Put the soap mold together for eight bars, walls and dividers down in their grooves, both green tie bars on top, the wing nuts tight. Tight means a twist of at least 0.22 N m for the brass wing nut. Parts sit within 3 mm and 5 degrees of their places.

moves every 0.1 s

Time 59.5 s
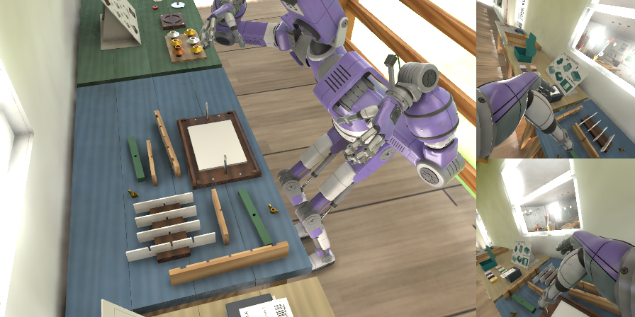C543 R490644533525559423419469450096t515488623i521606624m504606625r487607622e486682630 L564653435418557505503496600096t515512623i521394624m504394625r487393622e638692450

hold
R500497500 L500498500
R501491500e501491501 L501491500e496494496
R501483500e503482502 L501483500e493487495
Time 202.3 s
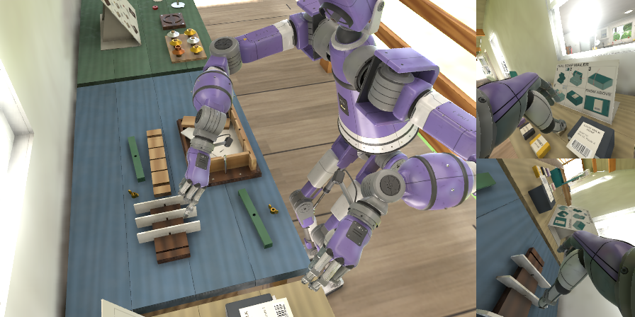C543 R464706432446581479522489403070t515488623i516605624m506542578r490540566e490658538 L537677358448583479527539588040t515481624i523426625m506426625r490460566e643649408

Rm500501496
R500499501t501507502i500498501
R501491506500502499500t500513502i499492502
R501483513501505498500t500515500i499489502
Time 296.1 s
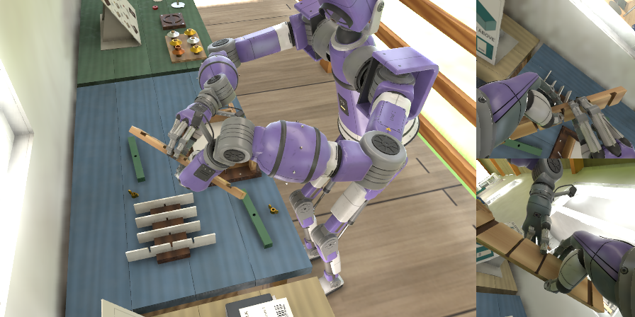C543 R464664431453564440485427434047t515516624i523577625m506577625r490536564e488665551 L471664422474553581551437558011t515467624i525441625m507441625r490458556e570640400

hold
Lr500501503
Lr500502502
hold
Lr500502501
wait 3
Rt501518497i499491499m500491498r500499501
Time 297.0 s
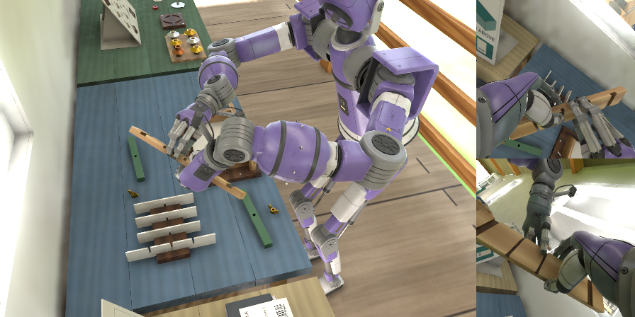C543 R464664431453564440485427434047t515516624i523577625m506577625r490536564e488665551 L471664422474553581551437558011t515467624i525441625m507441625r490461560e570640400

Rt501500500i500499500m500499500r500500501
Rt500499500i500501500m500501500r500501500
Rt500499500i500502500m500502500r500501499
Rt499499500i500502500m500503500
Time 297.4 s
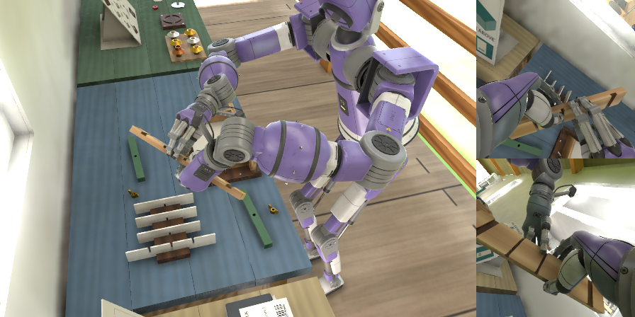C543 R464664431453564440485427434052t516512625i523579625m506579625r490537564e488665551 L471664422474553581551437558011t515467624i525441625m507441625r490461560e570640400

Rt500499500i500503500m500503500
Rt500492499i500508500m500508500r500501501
Ri500509500m500508500r500502502
Rt499494500i500505500m500505500r500503502
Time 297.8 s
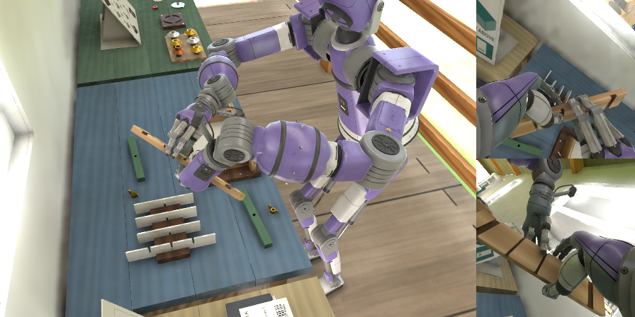C543 R464664431453564440485427433067t516506624i523588625m506587625r490538565e488665551 L471664422474553581551437558011t515467624i525441625m507441625r490461560e570640400

Rt499499500
hold
Rt500501500
hold
hold
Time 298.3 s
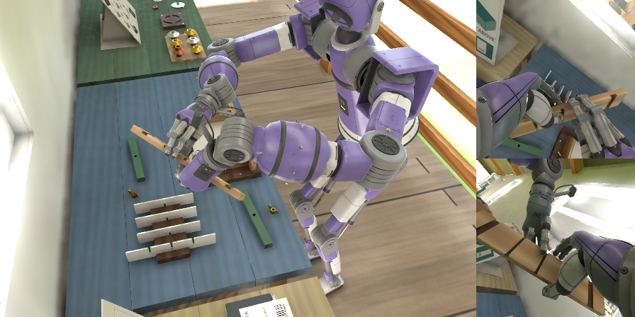C543 R464664431453564440485427433067t515506624i523588625m506588625r490540566e488665551 L471664422474553581551437558011t515467624i525441625m507441625r490461560e570640400

R503497503
R508491509
R512484515
R514480518
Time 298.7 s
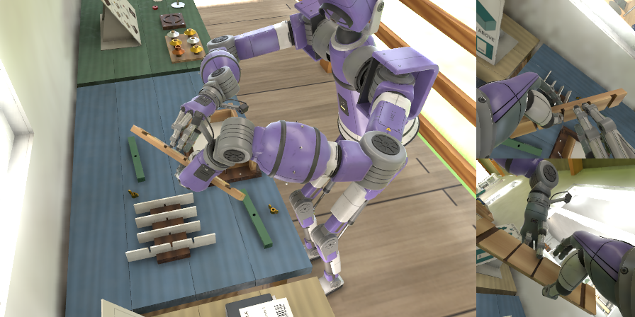C543 R467660436453564440485427434067t515506624i523588625m506588625r490540566e487663554 L471664422474553581551437558011t515467624i525441625m507441625r490461560e570640400

R515480518
R514482516
R510487512e498489510
R505493506
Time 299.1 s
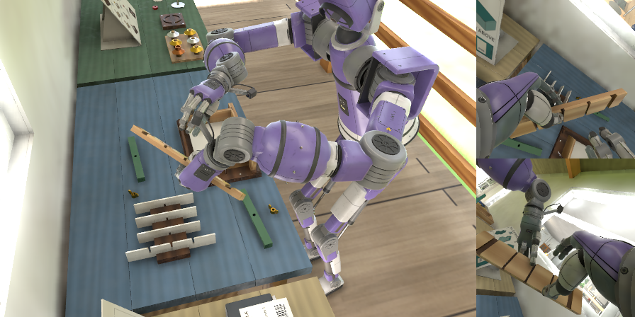C543 R472653442452564440485427434067t515506624i523588625m506588625r490540566e486659559 L471664422474553581551437558011t515467624i525441625m507441625r490461560e570640400

hold
hold
hold
R495498512500503499500
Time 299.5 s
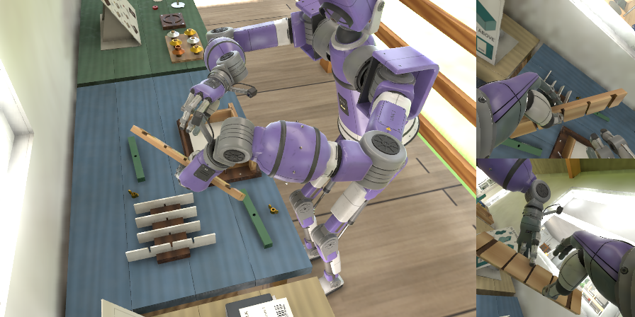C543 R472653442453565440485427433067t515506624i523588625m506588625r490540566e486659559 L471664422474553581551437558011t515467624i525441625m507441625r490461560e570640401

R489496525500507497500
R484493538500511496500
R482492545500513495500e501494531
R481492549500514495500e502492534
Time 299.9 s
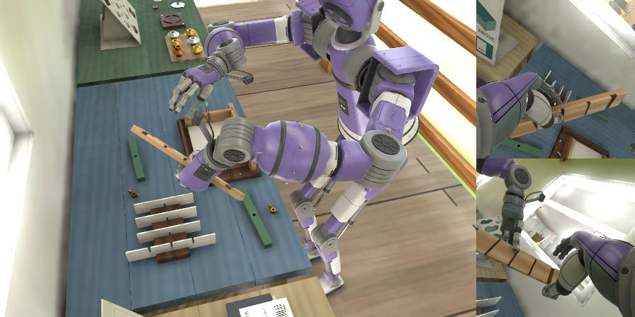C543 R465650459447567448470428437067t515506624i523588625m506588625r490540566e486658569 L471664422474553581551437558011t515467624i525441625m507441625r490461560e570640401

R481492549500514495500e504492534
R482493551500514495500e506493535
R484493552499514495500e508493535 L500499502
R485495553499514495500e510494535 L498501512497503501500e498496501
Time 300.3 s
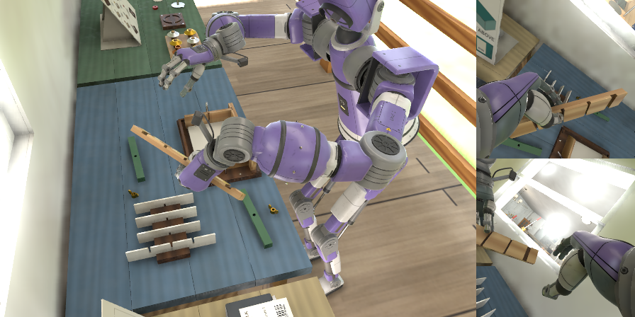C543 R458648478443570457455430445067t515506624i523588625m506588625r490540566e488655584 L471664422474553581551437558011t515467624i525441625m507441625r490461560e570640400

R486495552499514495500e512494534 L496501525494506502500
R488495553498514495500e514494533 L494503539491509503500
R489497554498515495500e516494534 L493506549489510504500
R490498553498514495500e518494533 L493509553489511505500
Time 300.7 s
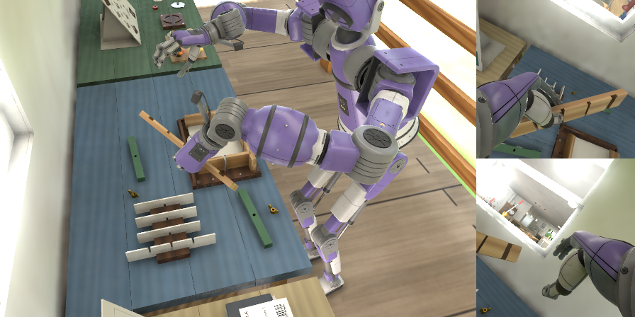C543 R452646503441574468438433459067t515506624i523588625m506588625r490540566e494653599 L468666439482563576562447559011t515467624i525441625m507441625r490461560e567638402

R491498554498514496500e521493534 L493509553489512505500
R493499555498514495500 L493513553490512506500
R494499554498514496500 L493514552490512506500
R495500555497514496500 L494517552490512507500
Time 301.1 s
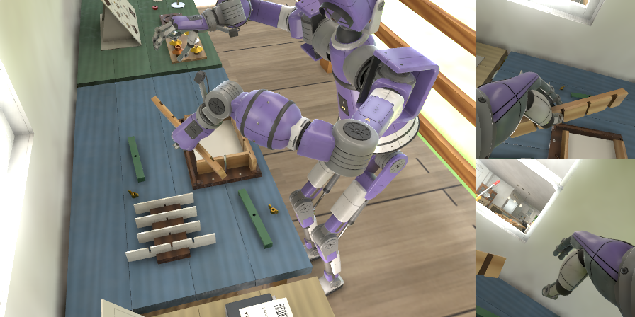C543 R448646526440577477428436475067t515506624i523588625m506588625r490540566e503650613 L465672461489573567575462553011t515467624i525441625m507441625r490461560e558637407

R497501555497514496500 L494518551491511507500
R498501556497514496500 L494521550491511507500e476502518
R500503554497514496500 L494522549492511507500e476502520
R501503555496514497500 L494524549492511508500
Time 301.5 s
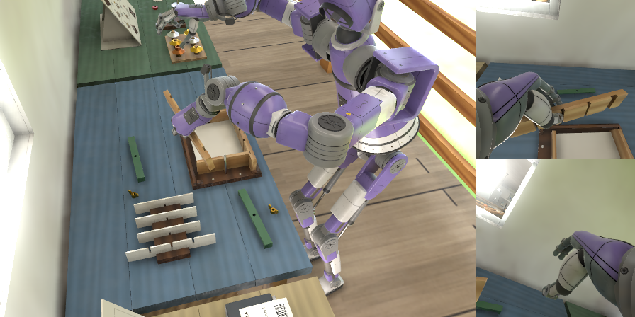C543 R447647547441579485421439491067t515506624i523588625m506588625r490540566e517646626 L463680479492580560585475546011t515467624i525442625m507441625r490461560e548638414

R502503555496514497500 L495525548492510508500
R503504554497513497500 L495526546493510508500
R504504554497513497500 L495528545493510508500e478513526
R505505555496513498500e544488515 L495531542494509508500e480515526
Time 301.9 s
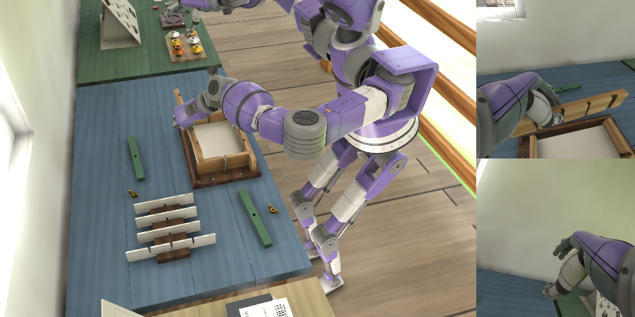C543 R448648573442581493419443512067t515506624i523588625m506588625r490540566e535640635 L460694501491586551594491532011t515467624i525442625m507441625r490461560e537643425

R506506554496513498500 L496531534495507507500e484518523
R507506555496513498500 L498532523497505505500e490520516
R508507553496512498500 L499526509
R509512550496511499500 L500516502
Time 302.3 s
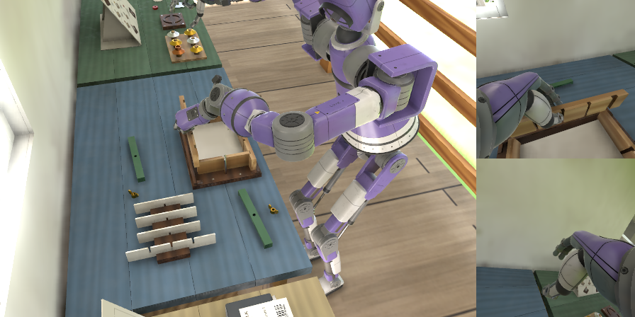C543 R451652596443582498421446530067t515506624i523588625m506588625r490540566e552636640 L459706509489587548596497527011t515467624i525442625m507441625r490461560e533651432

R508519545497511499500 L501506500
R506529533498508499500
R504536521498505499500
R502539511
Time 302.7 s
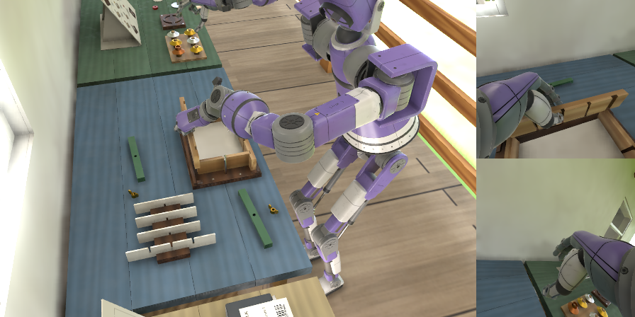C543 R453664609444583501424448540067t515506624i523588625m506588625r490540566e562634640 L459707509489587548596498527011t515467624i525442625m507441625r490461560e533652432

R501537505
R501533501500501500500
R501528501
R500516500
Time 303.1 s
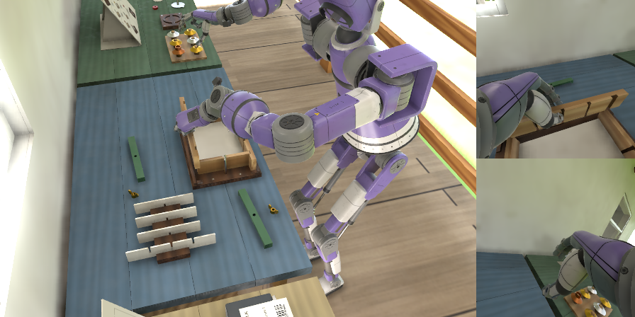C543 R453677610444583501425448541067t515506624i523588625m506588625r490540566e561636640 L459707509489587548596498527011t515467624i525442625m507441625r490461560e533652432

R500506500
hold
hold
L499500500
L497501500500499501500
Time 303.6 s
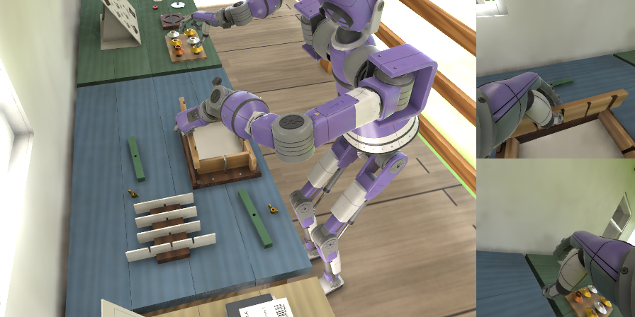C543 R453678610444583501425448541067t515506624i523588625m506588625r490540566e561636640 L459707509489587548596498527011t515467624i525442625m507441625r490461560e533652432

L498501500
hold
hold
L500503499499500500500
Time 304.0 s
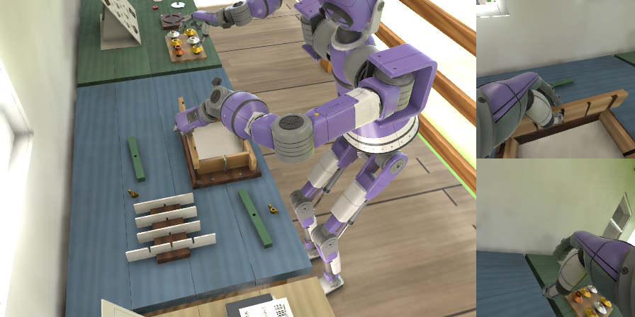C543 R453678610444583501425448541067t515506624i523588625m506588625r490540566e561636640 L458707509487587548596498528011t515467624i525442625m507441625r490461560e533653432

L501506499499500499500
L501509500
L500510500
L500513500
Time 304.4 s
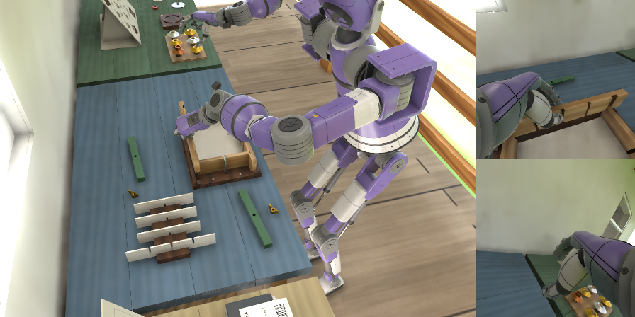C543 R453678610444583501425448541067t515506624i523588625m506588625r490540566e561636640 L458711508488587547596498528011t515467624i525442625m507441625r490461560e532655433

L500516500
L501516500e500508502
L500514500e500506502
L500508500
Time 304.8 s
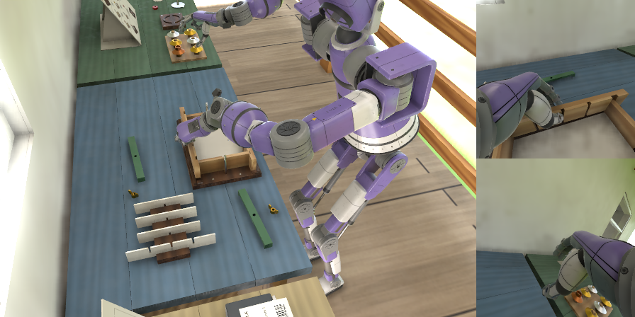C543 R453678610444583501425448541067t515506624i523588625m506588625r490540566e561636640 L458718509488587547596498528011t515467624i525442625m507441625r490461560e533658434

hold
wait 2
L500500499
hold
hold
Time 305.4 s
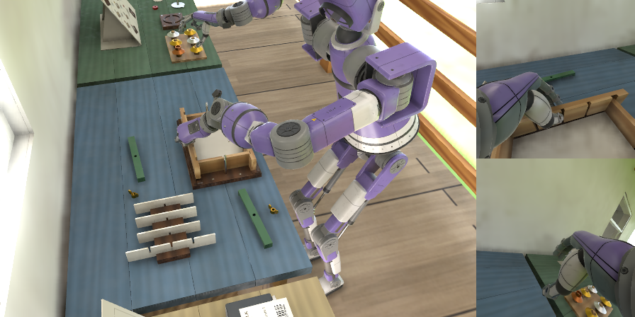C543 R453678610444583501425448541067t515506624i523588625m506588625r490540566e561636640 L458718508488587547596498528011t515467624i525442625m507441625r490461560e533659434

hold
L500501500
L500503500500499501500
L501505501
L501506501
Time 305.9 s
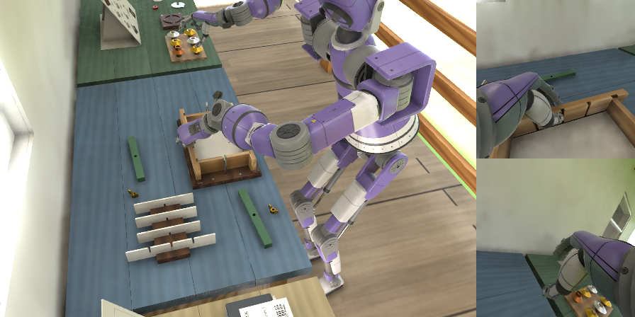C543 R453678609444583501425448541067t515506624i523588625m506588625r490540566e561636640 L458719509487587547596499529011t515467624i525442625m507441625r490461560e533660434

L500507500
L500508500
L500508500500500499500
hold
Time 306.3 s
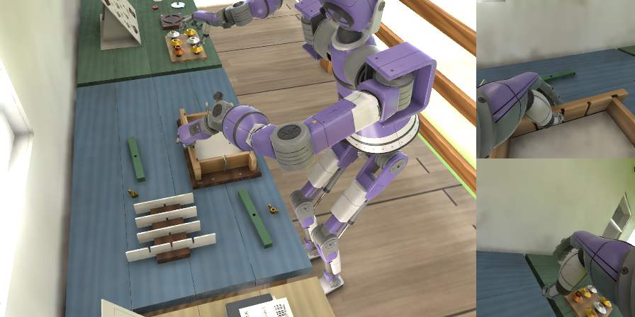C543 R454677609444583501425448541067t515506624i523588625m506588625r490540566e561636640 L458720509487587548596499529010t515467624i525442625m507441625r490461560e533661434

hold
hold
L500504500
L500501500
L500499500
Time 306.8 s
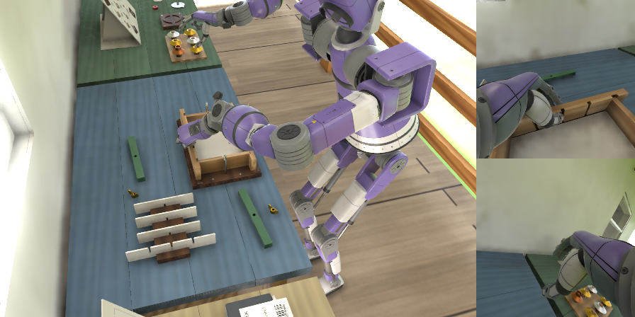C543 R453678610444583501425448541067t515506624i523588625m506588625r490540566e561636640 L458720509487587548596498529011t515467624i525442625m507441625r490461560e533661434

L501497500
L501497500
hold
hold
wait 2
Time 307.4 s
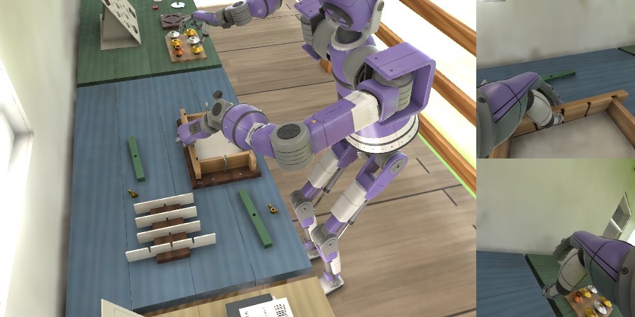C543 R453677610444583501425448541067t515506624i523588625m506588625r490540566e561636640 L459719509487587547596498529011t515467624i525442625m507441625r490461560e533660434

L500499500
hold
hold
hold
L500500500501500500500
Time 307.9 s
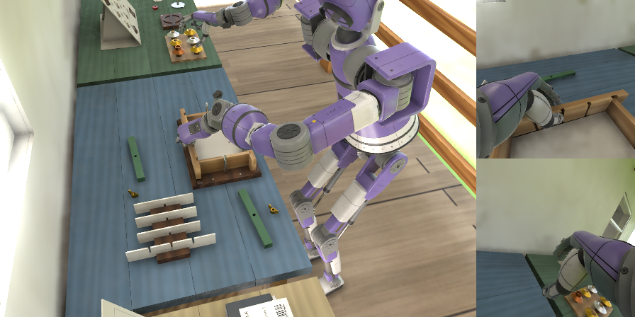C543 R453678610444583501425448541067t515506624i523588625m506588625r490540566e561636640 L458719509487587548596498529011t515467624i525442625m507441625r490461560e533660434

hold
L500502500501500500500
L500503501501500499500
L500504500
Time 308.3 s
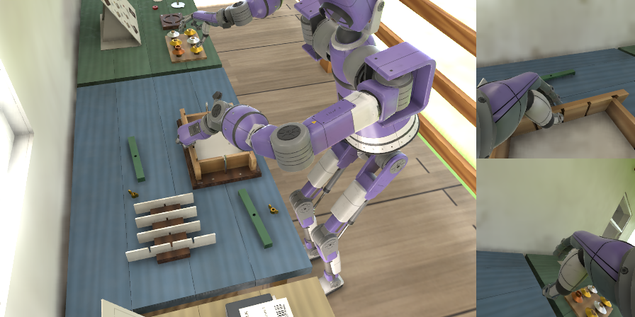C543 R453678609444583501425448541067t515506624i523588625m506588625r490540566e561636640 L458720509488586549596497529011t515467624i525442625m507441625r490461560e533661434

L500504500501500500500
hold
hold
hold
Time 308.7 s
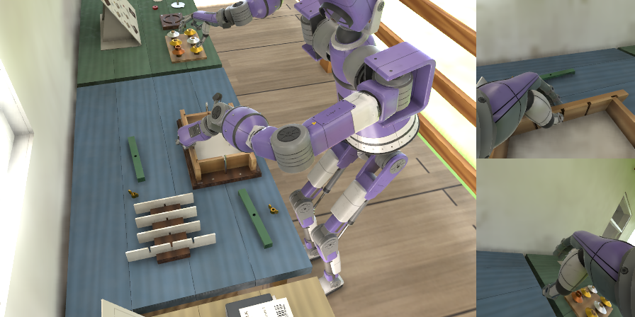C543 R453678609444583501425448541067t515506624i523588625m506588625r490540566e561636640 L458721509488586549596497529011t515467624i525442625m507441625r490461560e533662434

L500502500
L500504500
L500504500
Le499497501
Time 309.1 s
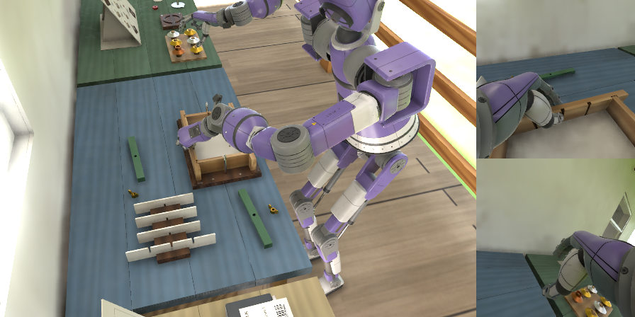C543 R453677610444583501425448541067t515506624i523588625m506588625r490540566e561636640 L458722509488586550596497529011t515467624i525442625m507441625r490461560e533663434

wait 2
L500501500t502485495i498508497m499507497r500501501
L500500500t500495499i499503499m500502499
Lt500501500i500499500m500499500r500499500
Lt500501500i500499500m500499500r500499499
Lt500502500i500498500m500498500
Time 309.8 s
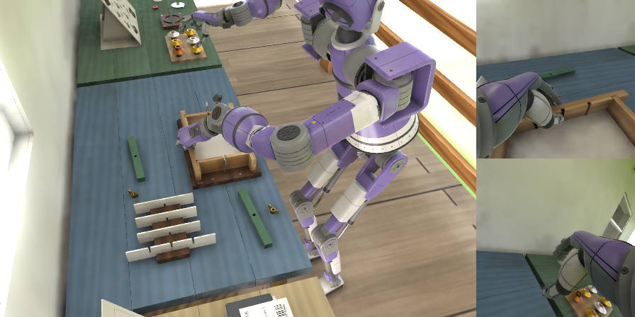C543 R453678609444583501425448541067t515506624i523588625m506588625r490540566e561636640 L458722509488586549596497529015t515469624i525440626m507439625r490461560e533662434

L500499500t500502500i500498500m500498500
L500493500t500505500i500493500m500494500r500500501
L500487500t500506500i500491500m500492500r500500503
L500484500i499493500r500499504
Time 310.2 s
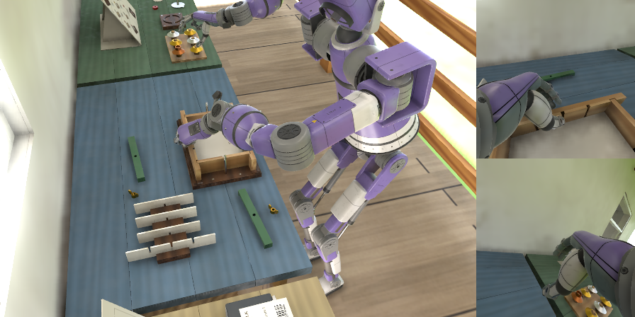C543 R453678610444583501425448541067t515506624i523588625m506588625r490540566e561636640 L458718509488586549596497529027t515475624i525433626m507433625r490461562e533660434

L500485500r500499504
L500491500m499499500
hold
Lr500500501
hold
L500499499t501498500i500502500m500502500
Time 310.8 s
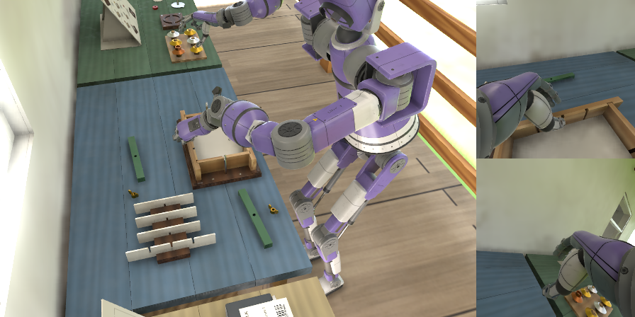C543 R453678610444583501425448541067t515506624i523588625m506588625r490540566e561636640 L458715509488586549596497529030t514476624i524431626m506431625r490460566e533658433

L500494492500496500500t501494499i500503499m500502499
L500489483500492500500t500498500i500502500m500502500
L501488471499487500500e508492485
L501489462499483500500e510492483
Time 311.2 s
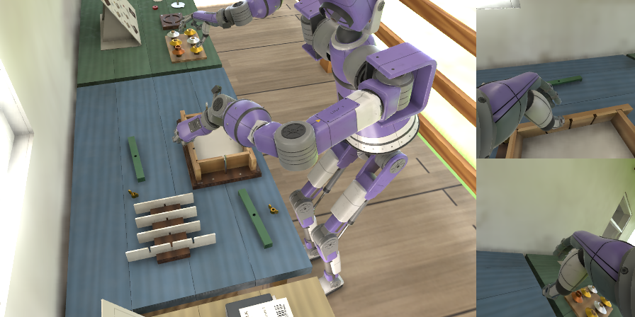C543 R453678610444583501425448541067t515506624i523588625m506588625r490540566e561636640 L458712504484586548593497536025t515473624i524433625m506433625r490460566e535656430

L501490457499481500500e511494482
L500491457499480500500e511496484
L500493457499480500500e510497486
L500493459499481500500e510496488
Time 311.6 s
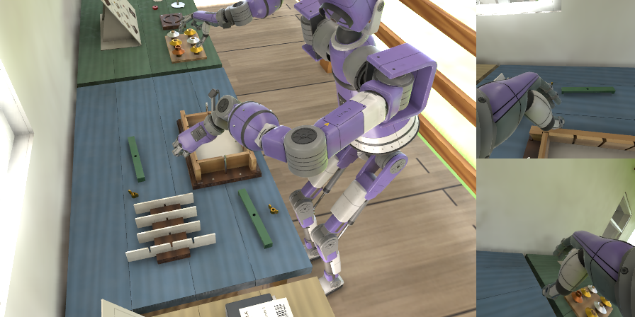C543 R453677610444583501425448541067t515506624i523588625m506588625r490540566e561636640 L458708484470587540578498563026t515474624i524433626m506433625r490460566e540654423

L500496458499481500500e509497489
L500496457499480500500e509497490
L501499458499481499500e507499492
L500498458499481500500e507499493
